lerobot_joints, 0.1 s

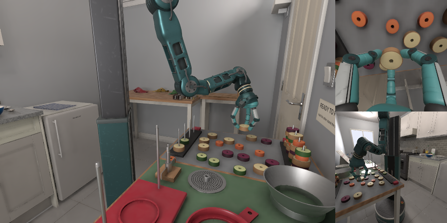R joints -10 12 94 -40 -98 -104, 460 -5 954, 1 0 -100, -27 96 0, 43, tips 0 -30 152, 26 15 152, -26 15 152. Torso joints 840. Base. Camera -15 -737 1231, 14 96 -25, 99 -15 -2
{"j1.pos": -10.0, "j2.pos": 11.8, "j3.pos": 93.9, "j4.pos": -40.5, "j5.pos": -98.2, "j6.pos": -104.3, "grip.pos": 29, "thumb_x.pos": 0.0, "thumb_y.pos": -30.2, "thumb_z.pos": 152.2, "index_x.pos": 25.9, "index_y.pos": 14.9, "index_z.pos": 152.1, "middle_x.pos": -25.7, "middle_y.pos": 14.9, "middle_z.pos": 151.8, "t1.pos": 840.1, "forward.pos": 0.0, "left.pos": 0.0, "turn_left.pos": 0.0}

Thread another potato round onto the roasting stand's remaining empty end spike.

{"j1.pos": -15.9, "j2.pos": 5.7, "j3.pos": 105.2, "j4.pos": -39.8, "j5.pos": -99.9, "j6.pos": -110.8, "grip.pos": 19, "thumb_x.pos": 0.0, "thumb_y.pos": -8.1, "thumb_z.pos": 142.7, "index_x.pos": -2.4, "index_y.pos": -1.7, "index_z.pos": 136.7, "middle_x.pos": 1.3, "middle_y.pos": -0.2, "middle_z.pos": 137.7, "t1.pos": 840.1, "forward.pos": 0.1, "left.pos": 0.0, "turn_left.pos": 0.0}
